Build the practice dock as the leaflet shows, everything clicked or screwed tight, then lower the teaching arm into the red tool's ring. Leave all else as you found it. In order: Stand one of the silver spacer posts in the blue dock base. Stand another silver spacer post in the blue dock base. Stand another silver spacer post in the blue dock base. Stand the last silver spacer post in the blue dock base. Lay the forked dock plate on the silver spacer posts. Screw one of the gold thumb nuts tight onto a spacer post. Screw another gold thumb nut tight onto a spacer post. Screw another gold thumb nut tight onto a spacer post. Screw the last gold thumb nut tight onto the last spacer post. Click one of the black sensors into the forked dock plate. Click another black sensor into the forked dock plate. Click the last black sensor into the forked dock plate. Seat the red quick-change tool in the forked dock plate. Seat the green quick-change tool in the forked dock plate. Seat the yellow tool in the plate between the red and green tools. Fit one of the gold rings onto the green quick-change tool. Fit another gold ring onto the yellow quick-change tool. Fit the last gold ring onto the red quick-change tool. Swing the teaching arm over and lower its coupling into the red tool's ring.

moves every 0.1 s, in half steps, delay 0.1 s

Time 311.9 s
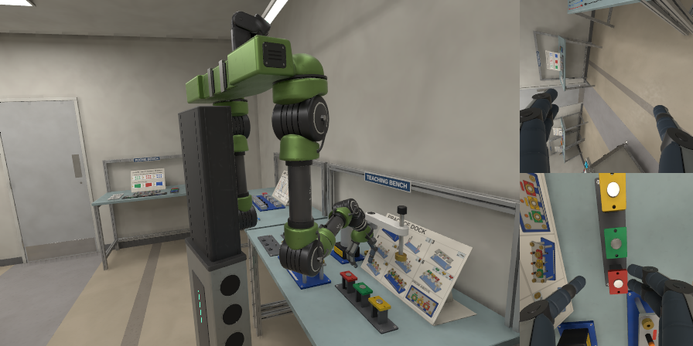C509 R591639497500600500403500476057t500463646i512537646m488537647e519593427 L422602618463558573526582448126t500575645i512426647m488426647e473593518

hold
hold
hold
R480524528
R462548555
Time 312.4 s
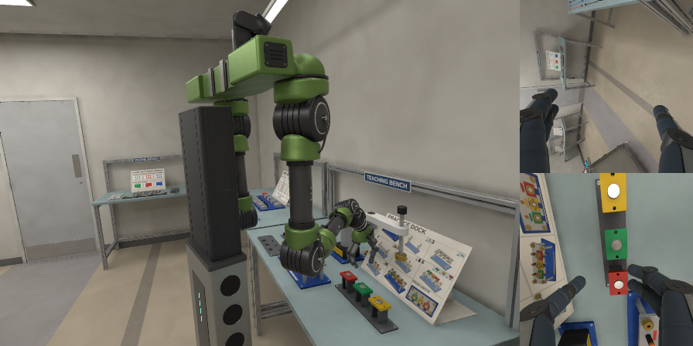C509 R591639497500600500403500476057t500463646i512537646m488537647e519593427 L422602618463558573526582448126t500575645i512426647m488426647e473593518

R450568576
R448570579
R456564567
R468556549
R479552526
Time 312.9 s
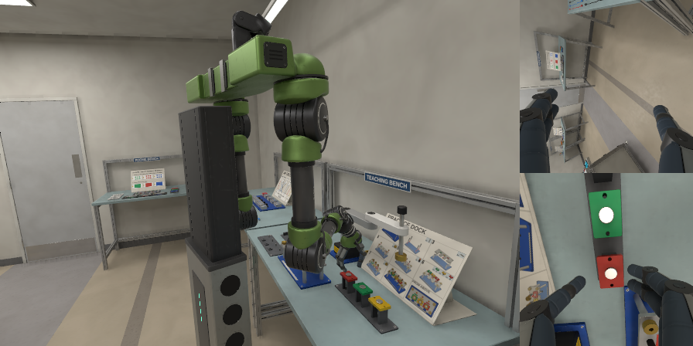C509 R582652511500600499403500476057t500462646i512537646m488537647e523593432 L422602618463558573526582448126t500575645i512426647m488426647e473593518

R490548510
R496536501
hold
hold
hold
